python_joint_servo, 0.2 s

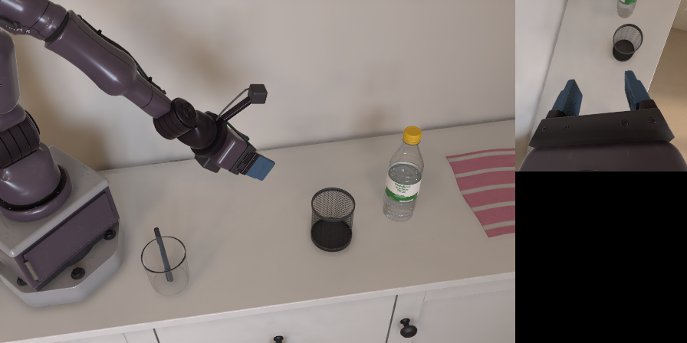R joints 7 18 40 133 84 15 58, 288 255 1027, 22 62 -76, 95 -32 1, 70. Camera 740 -250 1646, -47 54 -70, 79 61 -5
arm.servo_j([0.125, 0.307, 0.705, 2.317, 1.460, 0.255, 1.015])
arm.gripper.move(0.070)

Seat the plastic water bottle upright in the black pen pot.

arm.servo_j([0.004, 0.405, 0.729, 2.172, 1.602, 0.061, 1.048])
